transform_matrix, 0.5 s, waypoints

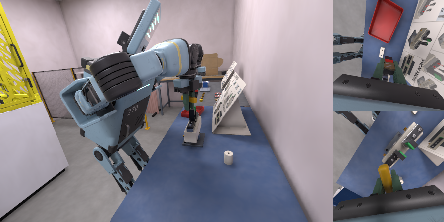R 437 -94 215, 0 0 -100, 54 84 0, 17. L 400 220 221, 0 0 -100, 100 6 0, 24. Base. Camera 595 -678 430, -39 85 -35, 92 38 -10
right matrix: -0.840 0.542 0.003 0.437 0.542 0.840 0.003 -0.094 -0.001 0.004 -1.000 0.215; gripper: 0.017
left matrix: -0.064 0.998 0.002 0.400 0.998 0.064 -0.003 0.220 -0.003 0.002 -1.000 0.221; gripper: 0.024
base: 0.000 0.000 0.000

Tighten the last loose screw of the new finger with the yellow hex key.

right matrix: 0.127 0.992 0.000 0.436 0.992 -0.127 0.002 -0.094 0.002 0.000 -1.000 0.214; gripper: 0.000
left matrix: -0.063 0.998 0.001 0.400 0.998 0.063 -0.004 0.220 -0.004 0.000 -1.000 0.220; gripper: 0.000
